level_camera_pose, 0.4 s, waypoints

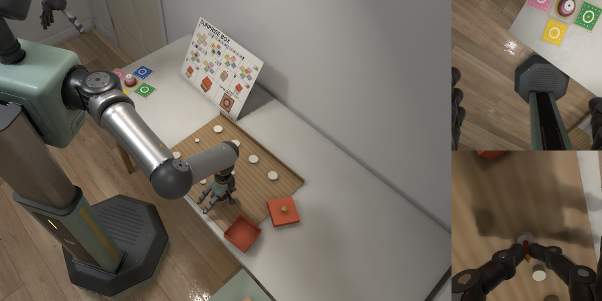R -1 1207 630, 0 100 -1, -89 0 -46, 0, tips 0 -10 144, 23 85 142, 0 8 146, -23 86 141. L -624 855 1192, 0 100 0, 95 0 -31, 126, tips 0 76 145, 23 -74 147, 0 -74 147, -23 -74 147. Base. Camera 1252, 1 82 58, 100 -1 0
R500802408500600499411500454000t500500500i500500500m500500500r500500500 L344714548500600500595500469126t500500500i500500500m500500500r500500500 B500500500

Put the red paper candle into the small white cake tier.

R495792424499600500412499453001t500511494i500504498m500481490r500493503
